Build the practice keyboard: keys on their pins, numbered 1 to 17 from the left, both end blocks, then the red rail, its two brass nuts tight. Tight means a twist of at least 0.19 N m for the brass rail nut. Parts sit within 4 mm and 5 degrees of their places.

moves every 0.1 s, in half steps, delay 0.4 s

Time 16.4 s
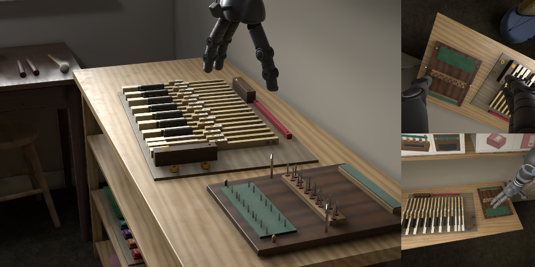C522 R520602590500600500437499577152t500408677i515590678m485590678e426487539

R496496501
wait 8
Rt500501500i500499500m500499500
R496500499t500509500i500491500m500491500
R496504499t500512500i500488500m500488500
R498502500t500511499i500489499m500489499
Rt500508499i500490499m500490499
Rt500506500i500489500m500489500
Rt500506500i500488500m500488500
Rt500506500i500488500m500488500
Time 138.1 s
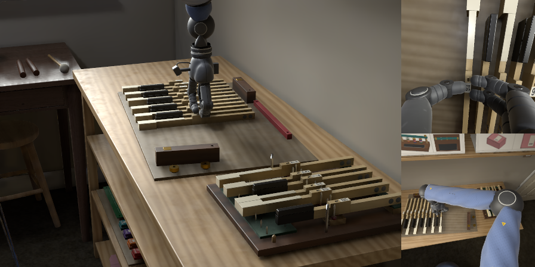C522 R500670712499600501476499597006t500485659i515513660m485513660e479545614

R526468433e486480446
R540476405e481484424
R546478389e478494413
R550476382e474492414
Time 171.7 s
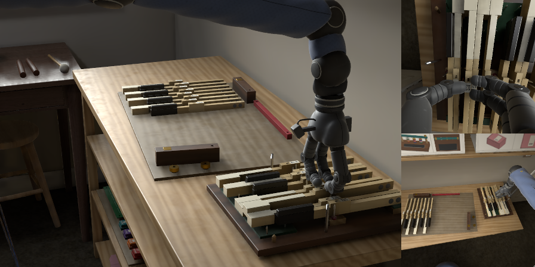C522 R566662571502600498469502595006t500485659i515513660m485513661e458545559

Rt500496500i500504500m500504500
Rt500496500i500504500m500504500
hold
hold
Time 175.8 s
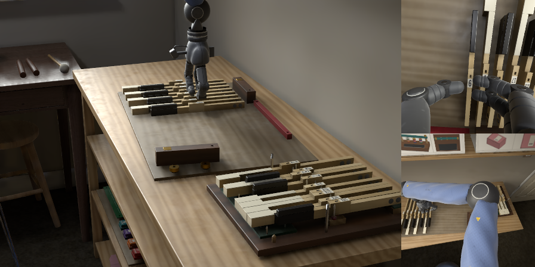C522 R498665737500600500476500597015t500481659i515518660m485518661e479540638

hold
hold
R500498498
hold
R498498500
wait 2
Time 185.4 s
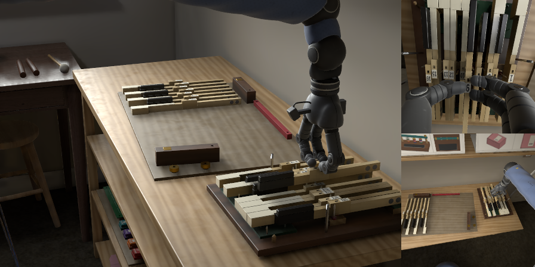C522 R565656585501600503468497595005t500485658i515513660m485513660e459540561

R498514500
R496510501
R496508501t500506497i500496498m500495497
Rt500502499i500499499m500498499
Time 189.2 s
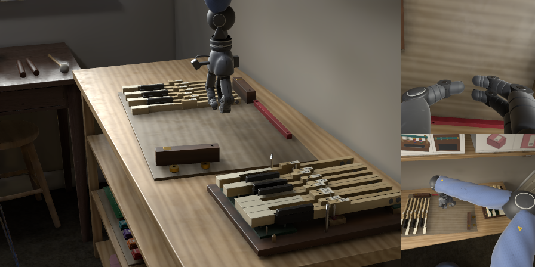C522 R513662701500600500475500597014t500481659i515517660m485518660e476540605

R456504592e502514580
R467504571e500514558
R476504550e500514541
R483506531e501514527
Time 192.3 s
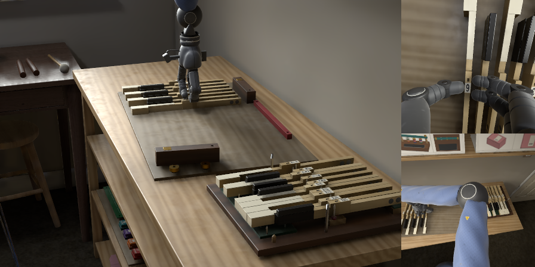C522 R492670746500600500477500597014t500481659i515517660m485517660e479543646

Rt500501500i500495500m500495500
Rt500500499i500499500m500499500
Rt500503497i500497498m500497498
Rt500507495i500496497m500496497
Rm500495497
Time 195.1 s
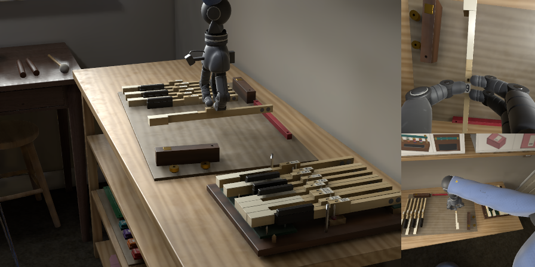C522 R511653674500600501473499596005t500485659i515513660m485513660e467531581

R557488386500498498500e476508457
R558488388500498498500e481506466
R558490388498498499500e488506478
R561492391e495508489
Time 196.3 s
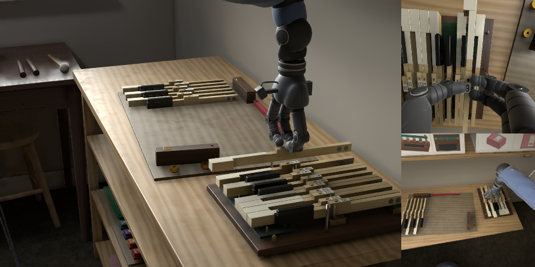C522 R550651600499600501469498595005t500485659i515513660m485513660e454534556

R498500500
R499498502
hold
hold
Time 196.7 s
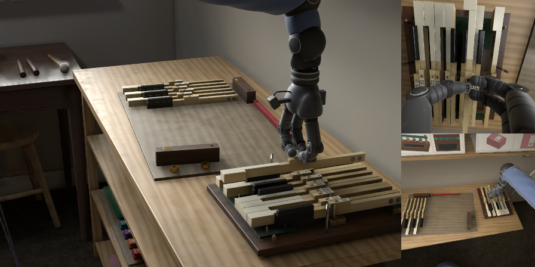C522 R555653593499600501469499595005t500485659i515513660m485513660e455536557

hold
hold
R497494503
hold
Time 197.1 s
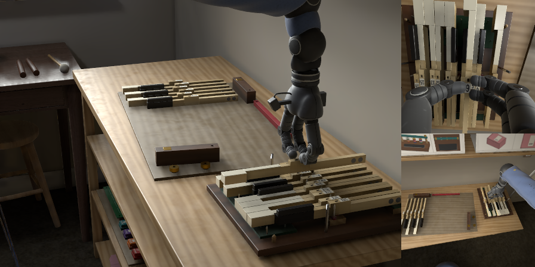C522 R555654593500600500469500595005t500485659i515513660m485513660e456536557

R496494501
hold
hold
R497496503500498500500
hold
R496494501500500500500
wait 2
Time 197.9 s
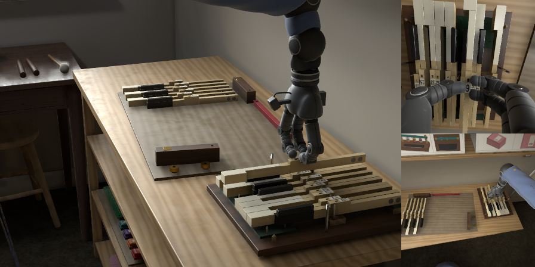C522 R555654593500600500469500595005t500485659i515513660m485513660e456536557

hold
R500498502
R505502503500500498500
R508502506499502496500
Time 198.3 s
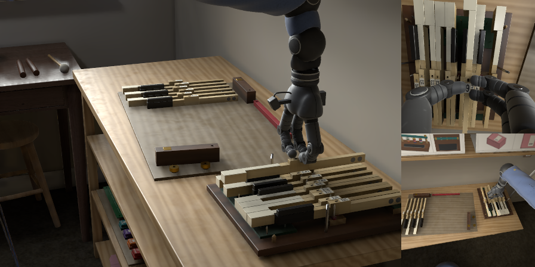C522 R555654593500600501468499595005t500485659i515513660m485513660e456536557

R510502506501502496500
R507500504
R505498503500500498500
hold
R499496502
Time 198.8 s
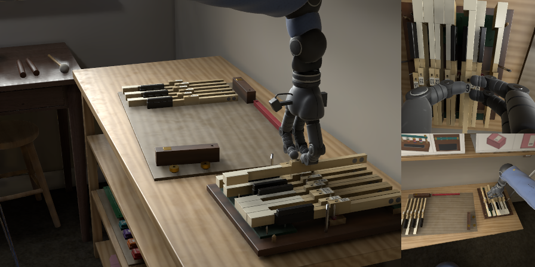C522 R556655593501600500469500595005t500485659i515513660m485513660e456537558

hold
hold
R498498500
R498502500
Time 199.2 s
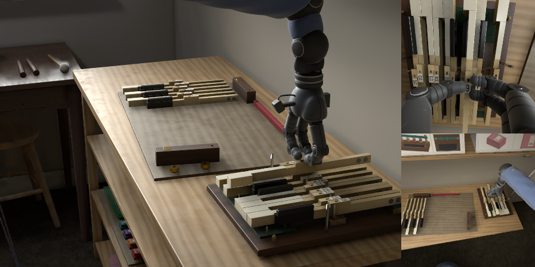C522 R558655594502600500469500595005t500485659i515513660m485513660e457537559

R496508501
R496510501
R496512501
R496514501
R497516503
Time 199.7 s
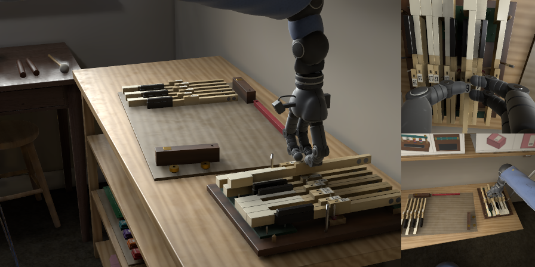C522 R559656594502600500469500595005t500485659i515513660m485513660e457538559

R499514502
R498510500e507524504
R496508501t500506497i500496498m500495497e507528502
Rt500502499i500498499m500498499e505518503
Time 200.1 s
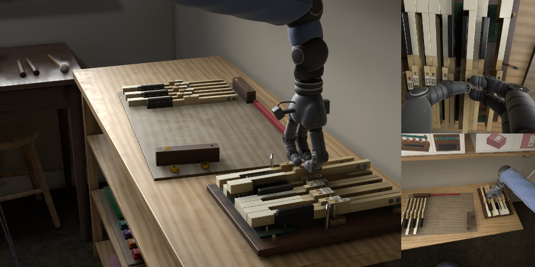C522 R558660594502600500469500595005t500485659i515513660m485513660e458540559

Rt500499500i500501500m500501500
Rt500498500i500502500m500502500
Rt500496500i500504500m500504500
Rt500496501i500505501m500504500
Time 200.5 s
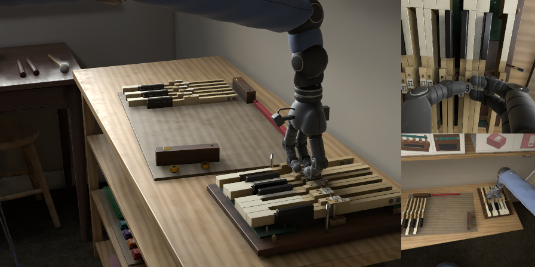C522 R558663594502600500469500595005t500485659i515513660m485513660e458543558

Rt500496501
Rt500497501
Rt500497501i500503501
Ri500503501
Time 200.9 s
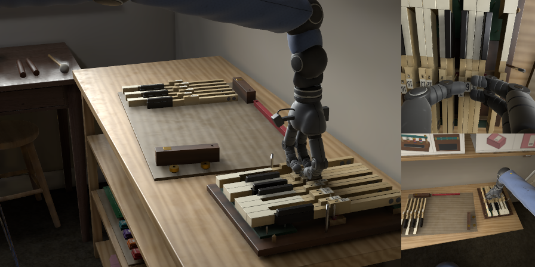C522 R558663594502600500469500595008t500484658i515514659m485515660e458543558

Ri500503501
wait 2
R497486503
R494474510i500502502
R485470531t500501500i500500501
R475476556i500499500
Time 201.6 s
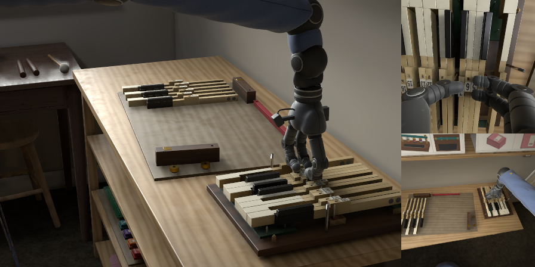C522 R558663594502600500469500595015t500480659i515518659m485517660e458543558

R466482583i500498499
R457486606
R451494614e518496530
R450500618500502502500e522498538
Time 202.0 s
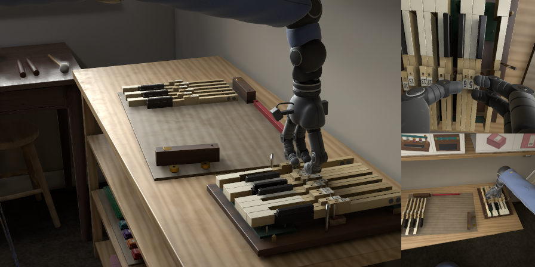C522 R557660597502600501469500595017t500479659i515519661m485517660e457542558

R450502620e526502543
R450502620500502502500e527504547
R452502618502502501500e527506549
R452502618502502501500e529506555
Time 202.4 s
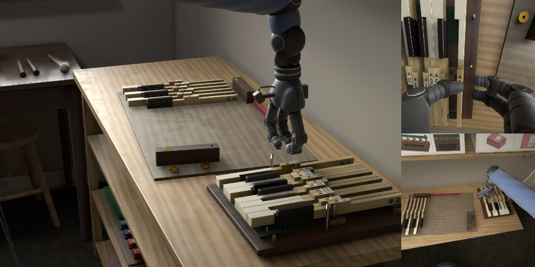C522 R547658621503600500469501595015t500480659i515518660m485517660e460539563

R450502620502502501500e530508560
R450504620500502502500e529506565
R450504618500502502500e528506567
R450502620502502501500e529512571
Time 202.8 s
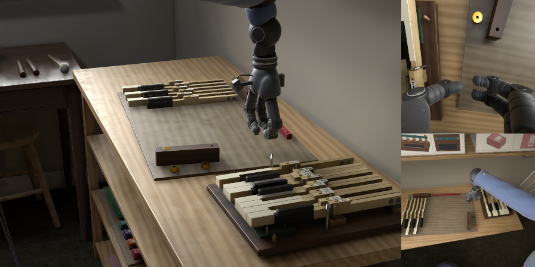C522 R537659647502600500471501596015t500480659i515518660m485517660e466539574

R450502618502502500500e527514574
R452504618502502500500e525508580
R450504620502502501500
R450502620500502502500
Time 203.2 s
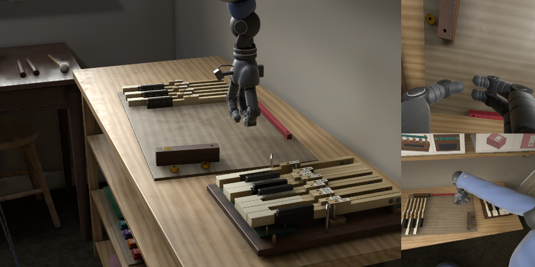C522 R527660671501600500472500596015t500480659i515518660m485517660e470539585

R450502620500502502500e516488601
R449502616500502500500e510478605
R450500618502502500500e508494603
R450504618e507510597
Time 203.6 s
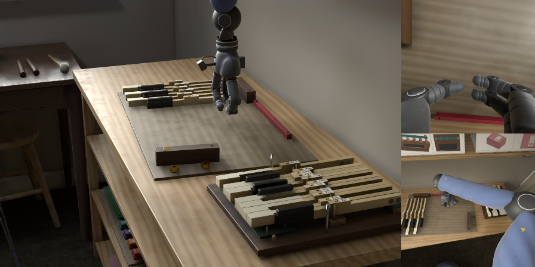C522 R517661697501600500474500597015t500480659i515518660m485517660e476540603

R451504616e504516594
R454504609e500518597
R459502591e498516579
R469500572e496514565
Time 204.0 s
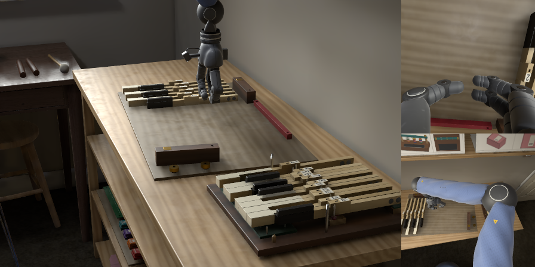C522 R506662723500600500476500597015t500480659i515518660m485517660e479538626

R478504549e497514544
R486508533
R492506517
R495504505
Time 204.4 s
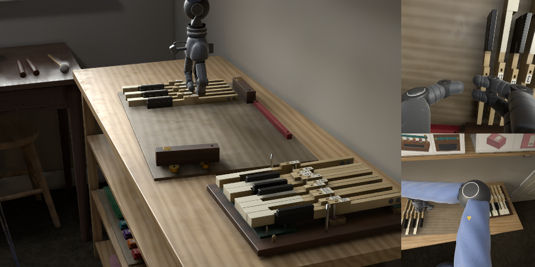C522 R497664747499600500476500597015t500480659i515518660m485517660e478540647

hold
hold
R499498502
hold
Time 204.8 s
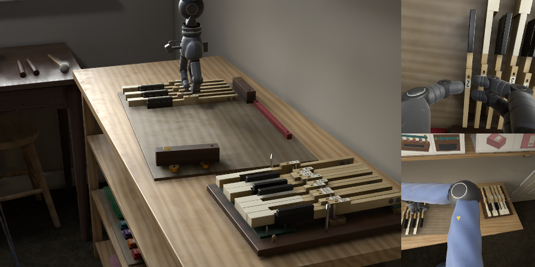C522 R493666755500600500476499597015t500480659i515518660m485517660e478542654

R496498501
hold
hold
hold
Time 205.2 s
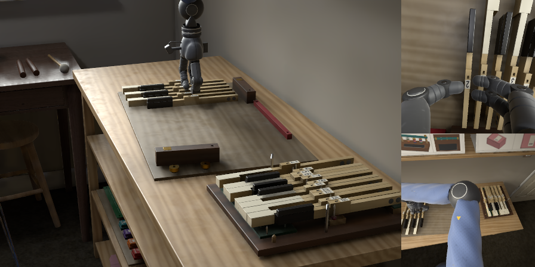C522 R493666755500600501476499597015t500480659i515518660m485517660e478542654

hold
hold
R500498500
hold
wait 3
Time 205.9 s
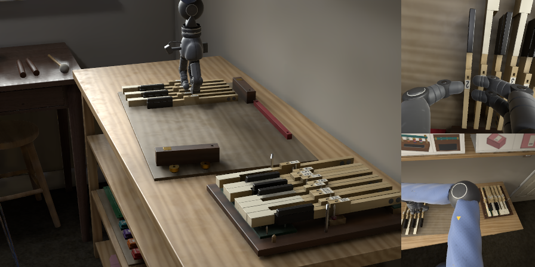C522 R493666755500600501476499597015t500480659i515518660m485517660e478542654

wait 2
R496502501
R496506501
R499512502
R499516502
R498514500
R498508500
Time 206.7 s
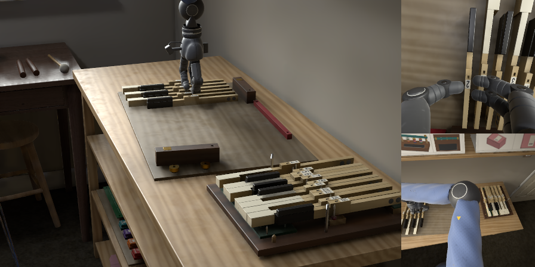C522 R493667755500600501476499597015t500480659i515518660m485517660e478542654

hold
hold
Rt500504499i500496500m500495499
Rt500505499i500495500
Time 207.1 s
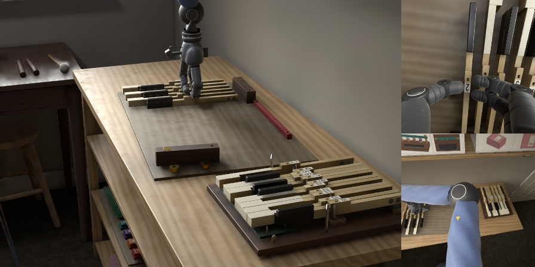C522 R493670755499600501476499597015t500480659i515518660m485517660e478545654

Rt500505500i500495500m500495500
Rt500504500i500495500m500496500
Rt500499500i500499500m500501500
Rt500502497i500498498m500498498
Rt500505496i500496497m500496497
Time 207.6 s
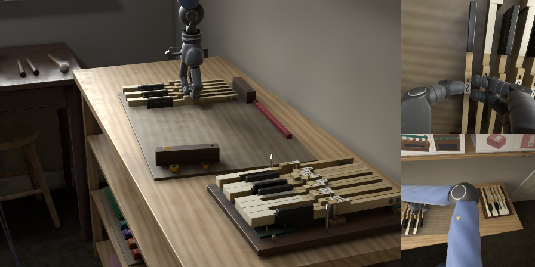C522 R493671755500600501476499597009t500483658i515515660m485514660e478545654

Rt500507496i500495497m500495498
hold
Rm500494498
Ri500494497
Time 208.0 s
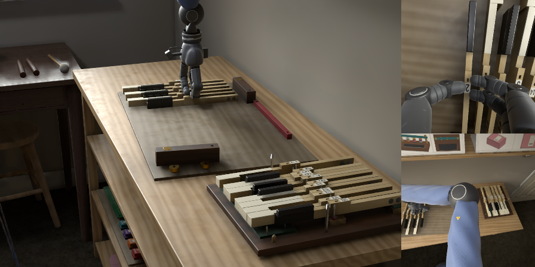C522 R493671755500600501476499597006t500484659i515513660m485513660e478545654

Rt500508496
hold
R498496500
R498488500
R498474499
R498452490
R500434477e497462474
R504438458e498460459
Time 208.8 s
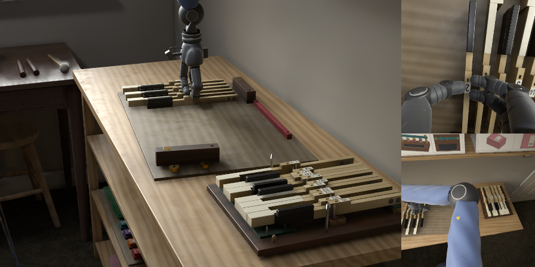C522 R494670755500600501476499597006t500484659i515513660m485513660e478545654

R506454436e501474440
R512474412e503488417
R518488392e501492401
R520492379e497494393
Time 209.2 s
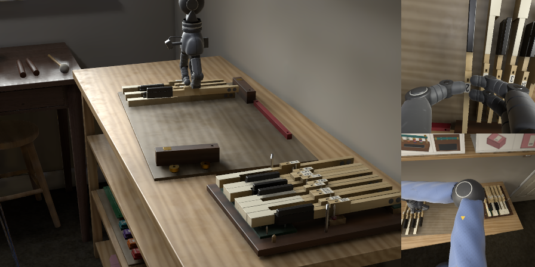C522 R494660751500600501476499597006t500484659i515513660m485513660e478539650

R522492379498498500500e493496392
R525492380e488496396
R529490379498498500500e484498397
R531490380498496500500e480498400
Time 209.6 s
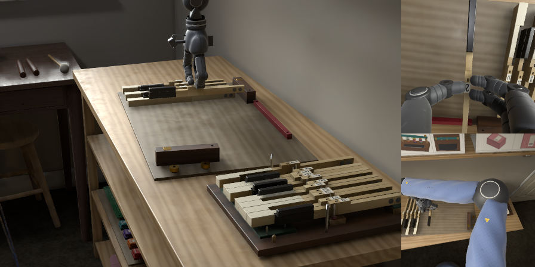C522 R498655730500600501476499597006t500484659i515513660m485513660e478534632

R535492379e477500403
R537492381498498500500e474502408
R539490380500498500500e471502412
R542490384500498500500e472504423
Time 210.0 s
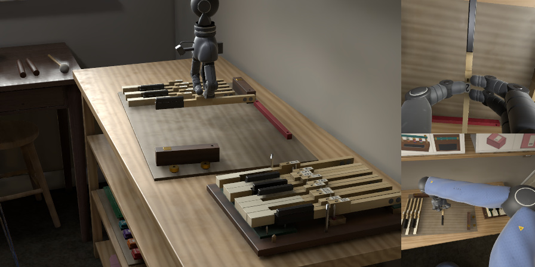C522 R504654702500600501474499597006t500484659i515513660m485513660e475532607

R545490385498498499500e471504429
R547490387498498499500e470504433
R549490386498496499500e472506441
R552490388e474506449
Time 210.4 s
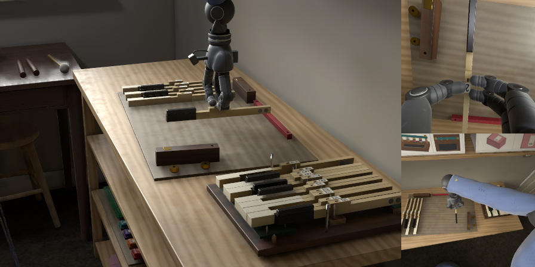C522 R513653675499600502472498596006t500484659i515513660m485513660e469532585

R554490391500498498500e476506455
R556490390e480508462
R558490390498498500500e487510474
R559490394e492506486
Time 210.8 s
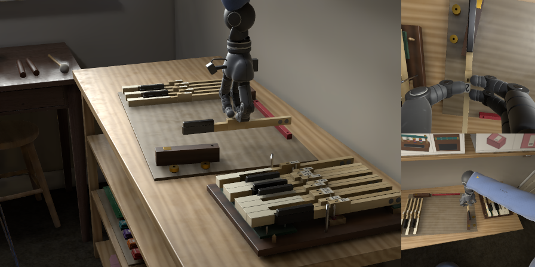C522 R525651650499600501470499595006t500484659i515513660m485513660e462532569

R558492404e496506493
R550498421e502510500
R538506439e505512503
R525510461
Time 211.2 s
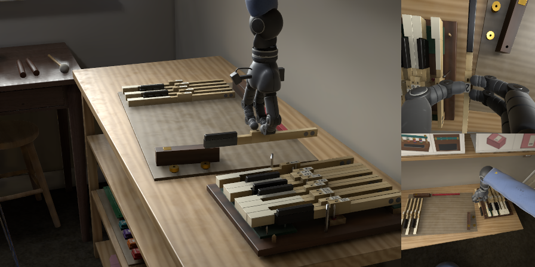C522 R538650625499600502468498595006t500484659i515513660m485513660e457533560

R513512478
R506510490
R501504498
R498500500
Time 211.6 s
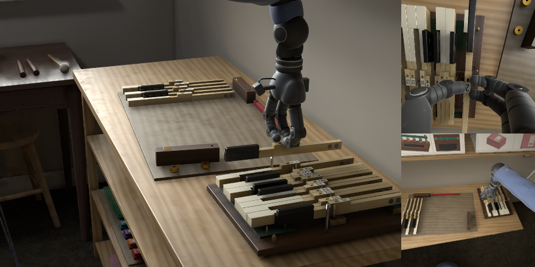C522 R549651608499600501468498595006t500484659i515513660m485513660e456534558

R496496501500500498500
hold
hold
hold
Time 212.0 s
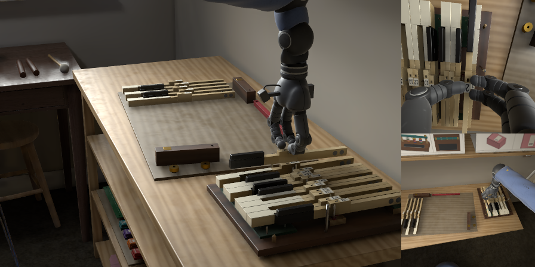C522 R550654606499600501468499595006t500484659i515513660m485513660e457536559

Rt500508495i500495498m500494496
hold
hold
hold
hold
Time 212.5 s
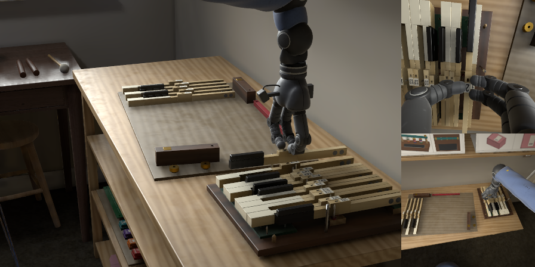C522 R550654606500600501468499595006t500484659i515513660m485513660e457536558

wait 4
R500496502
R505498503500500498500
R512500507501502496500
R519502510502502493500
R519500510500500494500
R515496509
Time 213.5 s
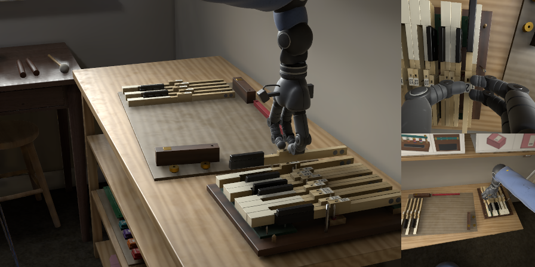C522 R551654606500600501468499595006t500485659i515513660m485513660e457536559

R510494508
R507496504
R503496503
hold
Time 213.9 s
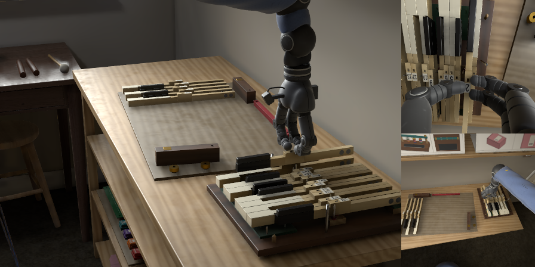C522 R555655607503600501469500595006t500485659i515513660m485513660e458537560

hold
hold
R498498500
R498502500
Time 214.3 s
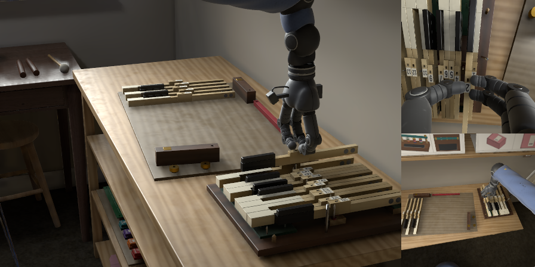C522 R557655608503600501469500595006t500485659i515513660m485513660e459537562

R496508501
R497510503
R499512502
R499514502
R496514501
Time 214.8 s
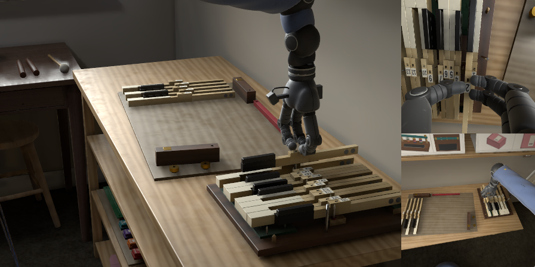C522 R557656608503600501469500595006t500485659i515513660m485513660e459538562

R496514501e506510509
R496512501
R498506500t500506496i500496499m500495497
R498502500t500502499i500499500m500498499
